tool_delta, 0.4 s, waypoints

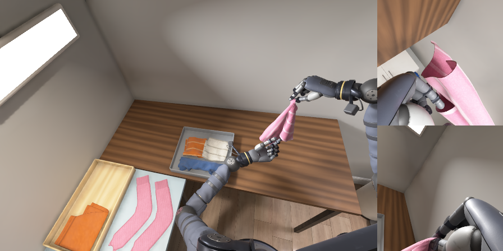R 327 545 513, -42 86 28, -62 -50 60, 0, tips 15 42 125, 17 51 126, 6 45 63, -10 43 56, -22 41 51. L 292 736 454, 65 -75 16, -72 -67 -18, 13, tips 15 -27 125, 16 -66 125, 6 -43 74, -10 -40 66, -22 -39 59. Base. Camera 972, -11 78 61, 99 14 0

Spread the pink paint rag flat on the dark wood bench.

R500500500t504531484i506468482m500499501r499500500l500500500 L506502522500500500501t500500500i500500500m500500500r500500500l501500499 B500500500
